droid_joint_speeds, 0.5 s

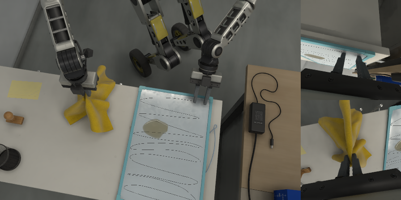R joints 38 111 -50 90 -74 77 -154, 278 -610 136, 4 -3 -100, 67 75 1, 9. L joints 82 -19 -110 55 -121 36 -129, 511 -258 21, 48 -51 -71, 72 69 0, 30. Torso joints 283. Camera 708 -628 1017, -29 20 -94, 58 82 -1

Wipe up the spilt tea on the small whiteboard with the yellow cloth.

[-0.27, -0.51, 1.11, 0.04, -0.49, 0.60, 0.31, 0.94, 0.00, 0.00, 0.00, 0.00, 0.00, 0.00, 0.00, 0.73, 0.000]
